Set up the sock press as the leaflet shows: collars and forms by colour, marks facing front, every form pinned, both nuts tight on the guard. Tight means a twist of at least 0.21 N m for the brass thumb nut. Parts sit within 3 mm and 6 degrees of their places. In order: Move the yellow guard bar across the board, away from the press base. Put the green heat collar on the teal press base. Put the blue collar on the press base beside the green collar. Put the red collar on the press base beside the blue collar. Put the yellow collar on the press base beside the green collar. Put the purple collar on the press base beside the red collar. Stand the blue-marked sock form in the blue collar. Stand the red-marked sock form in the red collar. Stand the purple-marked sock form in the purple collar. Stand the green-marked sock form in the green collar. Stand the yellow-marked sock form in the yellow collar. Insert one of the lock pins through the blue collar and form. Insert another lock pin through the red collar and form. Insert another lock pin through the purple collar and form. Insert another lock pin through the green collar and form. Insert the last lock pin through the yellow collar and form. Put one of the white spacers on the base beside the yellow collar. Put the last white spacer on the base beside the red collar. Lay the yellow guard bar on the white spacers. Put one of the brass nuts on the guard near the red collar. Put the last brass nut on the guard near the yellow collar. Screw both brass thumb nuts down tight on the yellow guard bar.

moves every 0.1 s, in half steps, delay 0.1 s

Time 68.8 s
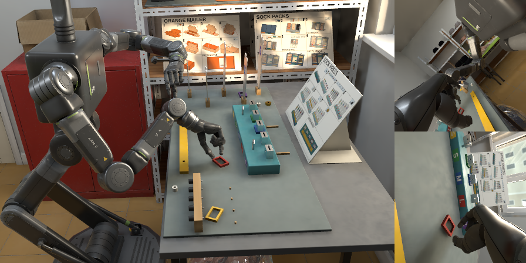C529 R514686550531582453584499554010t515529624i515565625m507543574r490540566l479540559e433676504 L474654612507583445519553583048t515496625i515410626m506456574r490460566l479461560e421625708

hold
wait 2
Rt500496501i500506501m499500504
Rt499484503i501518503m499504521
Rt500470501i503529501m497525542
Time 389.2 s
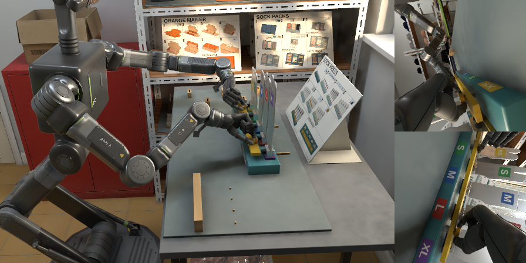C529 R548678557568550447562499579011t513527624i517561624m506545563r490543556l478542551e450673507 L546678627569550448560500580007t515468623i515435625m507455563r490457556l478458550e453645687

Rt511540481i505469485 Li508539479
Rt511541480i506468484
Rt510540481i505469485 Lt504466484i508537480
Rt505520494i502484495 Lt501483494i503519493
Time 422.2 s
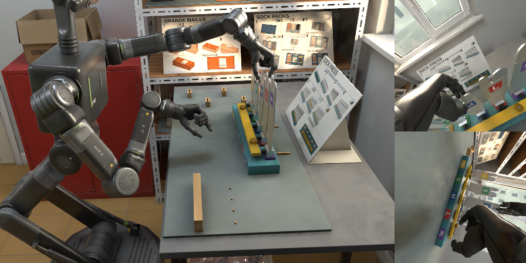C529 R505672564566550444564500577025t515519624i515575625m506544574r490540566l478539560e435686511 L560631592498599486400498497019t515470624i524436625m506436626r491459566l479461559e481610648

L499506499t500496500i500506500m500506500
L499500499t500496500i500506500m500506500
Lt500496500i500506500m500506500
Lt500496500i500506500m500506500
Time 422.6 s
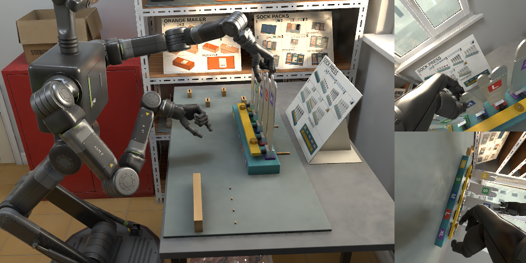C529 R505671564566550444564500577025t515519624i515575625m506544574r490540566l478539560e435686511 L560633592498599486400498497008t515466624i524443626m506443626r491459566l479461559e480610649

Lt500496500i499505500m500505500
Lt500499499i499502499m500501499
Lt501493498i499504498m500503498r500500499l500500499
Lt501487495i498506497m499505496r499500497l500500497
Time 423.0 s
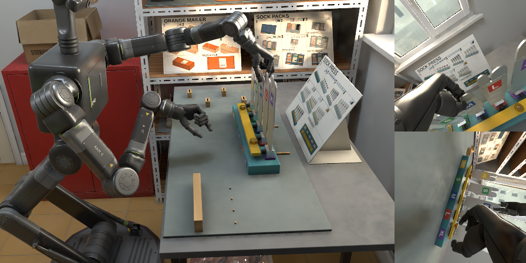C529 R505672564566550444564500577025t515519624i515575625m506544574r490540566l478539560e435686511 L560633592498599486400498497001t515464625i524447626m506448626r491459566l479461559e480610649

Lt502482493i499504497m499506496
Lm499505497r500500497l501500497
Lt502482494i499507497m500507498r500500497l501499498
Lt502484495i498509497m500508497l501499498
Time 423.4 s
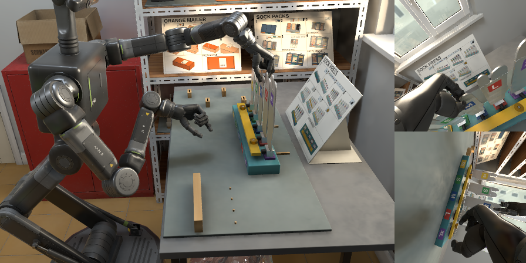C529 R505672564566550444564500577025t515519624i515575625m506544574r490540566l478539560e435686511 L560634592498599486400498497000t515462624i524448626m506448625r490459563l479461556e480610649

Lr500500497l500500498
Ll501502499
hold
hold
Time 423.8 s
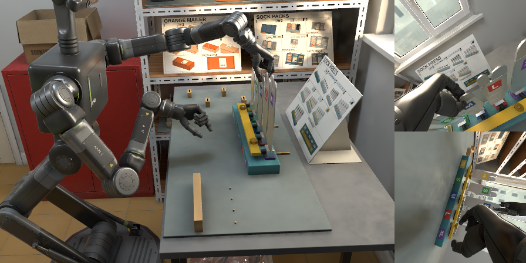C529 R505672564566550444564500577025t515519624i515575625m506544574r490540566l478539560e435686511 L560633592498599486400498497000t515462624i524448626m507448625r490460559l479461554e480610649

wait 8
L496498499500500497500
hold
L496498501500500497500
L497498500500500497500
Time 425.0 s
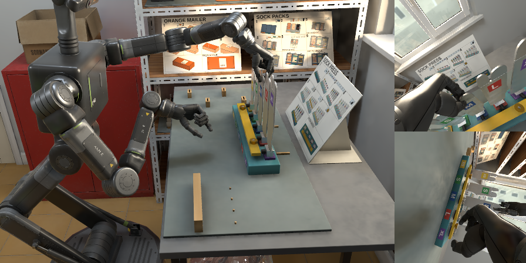C529 R505672564566550444564500577025t515519624i515575625m506544574r490540566l478539560e435686511 L560633592500599486400499497000t515462624i524448626m507448625r490460559l480462554e480611649

hold
L497498497500500497500
L497498500
hold
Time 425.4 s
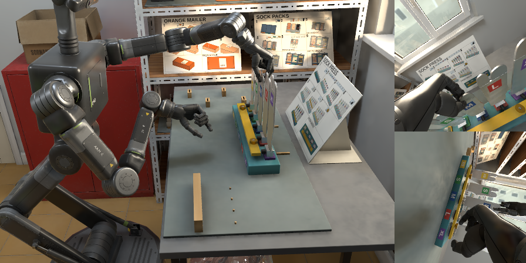C529 R505672564566550444564500577025t515519624i515575625m506544574r490540566l478539560e435686511 L560633592501599486400501497000t515462624i524448626m507448625r490460559l480462554e480611650

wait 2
L496498499
hold
L496498499
hold
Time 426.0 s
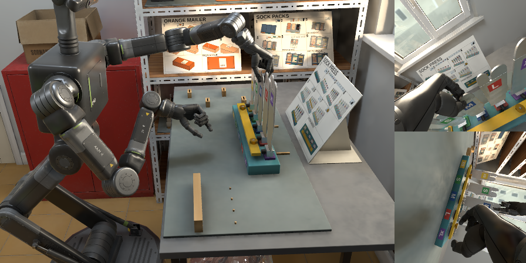C529 R505672564566550444564500577025t515519624i515575625m506544574r490540566l478539560e435686511 L559633592501599486400501497000t515462624i524448626m507448625r490460559l480462554e480611651

hold
Lt501492497i499504498m500504498l500500501
Lt499500500i500501500m500501500l500500501
Lt500501500i500499500m500499500l501500500
Lt500501500i500498500m500498500l500500499
Lt500501500i500497500m500497500
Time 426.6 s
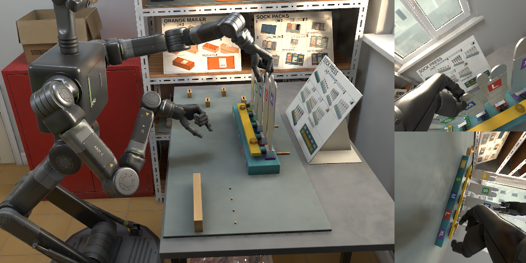C529 R505672564566550444564500577025t515519624i515575625m506544574r490540566l478539560e435686511 L559633592501599486400501497001t515464625i524448626m507448626r490460559l479462554e480611651

Lt500502500i500497500m500497500
Lt500508500i500489500m500490500r500500502l501500502
L497492500t500512500i500485500m500486500r500502503l500500503
L497470503t500508500i500489500r500502503
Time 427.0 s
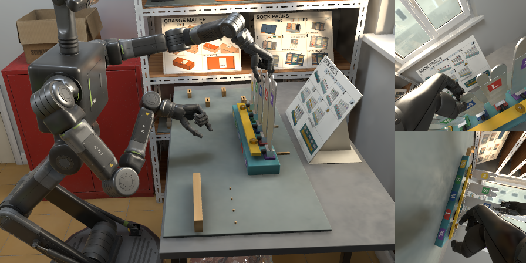C529 R505672564566550444564500577025t515519624i515575625m506544574r490540566l478539560e435686511 L559634592501599486400501497009t515467625i524443626m507443625r490460559l479462554e480611651

L497442506t500503500m499494500r500500502l500500502
L497420508r500500502l501500502
L497416508r500500502
L497420508i499500499r500500502
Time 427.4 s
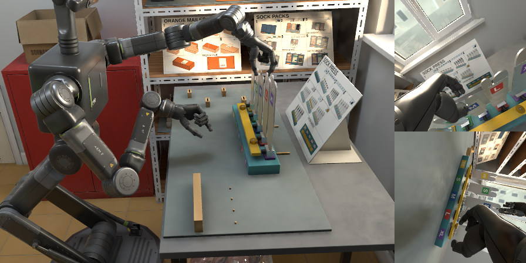C529 R505672564566550444564500577025t515519624i515575625m506544574r490540566l478539560e435686511 L559625593501599486400501497028t515475625i524432626m506432625r490461563l479462557e480607650

L497432508l500499501
L496456504r500499501
Lr500499501
Ll500500501
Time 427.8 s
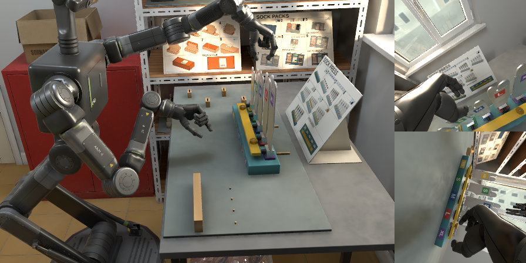C529 R504671564566550444564500577025t515519624i515575625m506544574r490540566l478539560e435686511 L559613595501599486400501497027t515475625i523432625m506432625r491461565l479461559e479600647

Lr500500501l500500501
L499498499
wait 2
L472492502496510501500
L443486505491520503500e488508556
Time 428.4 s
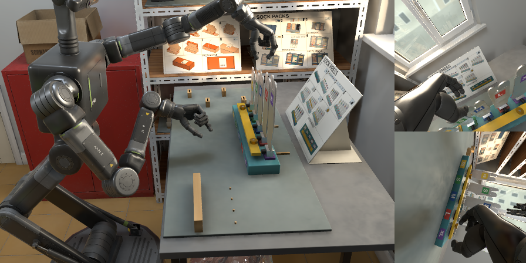C529 R505672564566550444564500577025t515519624i515575625m506544574r490540566l478539560e435686511 L559613595501599486400501498027t515475625i523432625m506432625r491460566l479461560e479600646

Re501498499 L409480510486530503500e482520582
L390478510483538505500e476526585
L375472510479544507500e472532583
L370474509479546507500e468530582
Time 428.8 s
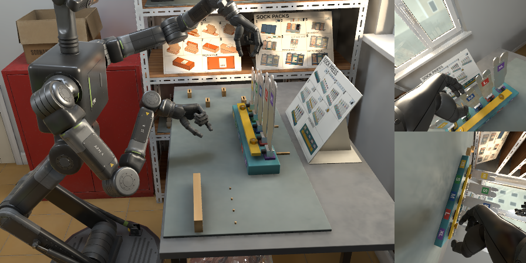C529 R505671564566550444564500577025t515519624i515575625m506544574r490540566l478539560e435686511 L545610596497598479401500514027t515475625i523432625m506432625r491460566l479461560e476603659

L370474509479548507500e468534573
L370474509479548507500
L370472509480548508500
L368472508480546508500
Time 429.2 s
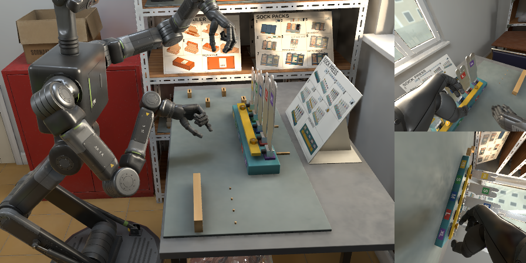C529 R505672564566550444564500577025t515519624i515575625m506544574r490540566l478539560e435687511 L518605598484593467411501546027t515475625i523432625m506432625r491460566l479461560e470609673

L374474508480546508500
L384476507482542507500
L405480506483536505500
L428484503487526504500
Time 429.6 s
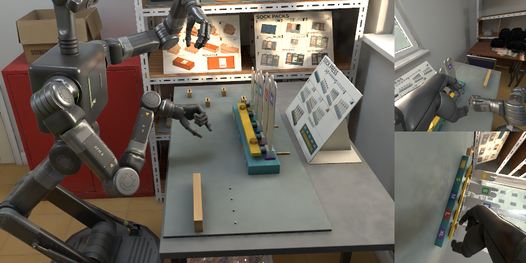C529 R504671564566550444564500577025t515519624i515575625m506544574r490540566l478539560e435687511 L495600600471588463427505568027t515475625i523432625m506432625r491460566l479461560e465615681

L458490499493516504500
hold
hold
hold
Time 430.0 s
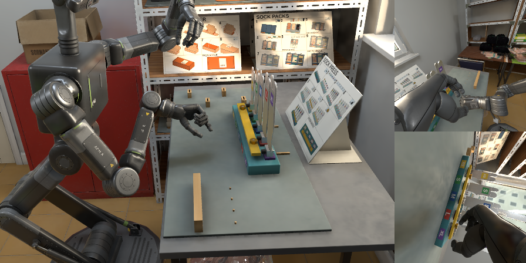C529 R504672564566550444564500577025t515519624i515575625m506544574r490540566l478539560e435687511 L488599600466586462434507575027t515475625i523432625m506432625r491460566l479461560e464617683

hold
hold
hold
hold
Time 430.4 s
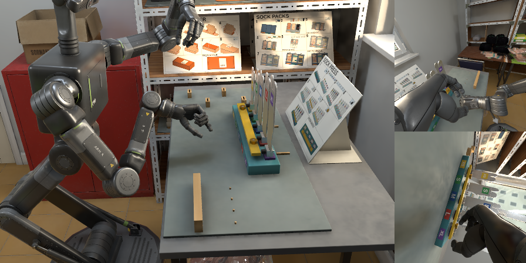C529 R505672564566550444564500577025t515519624i515575625m506544574r490540566l478539560e435687511 L488599600465586462434507575027t515475625i523432625m506432625r491460566l479461560e464617683

hold
hold
hold
hold
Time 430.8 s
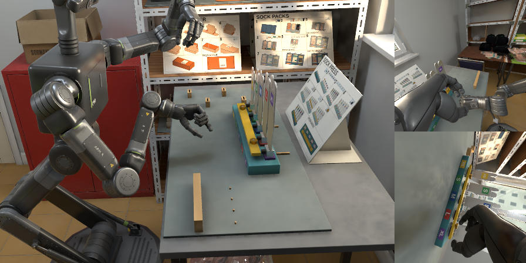C529 R505672564566550444564500577025t515519624i515575625m506544574r490540566l478539560e435687511 L488599600465586462434507575027t515475625i523432625m506432625r491460566l479461560e464617683

done
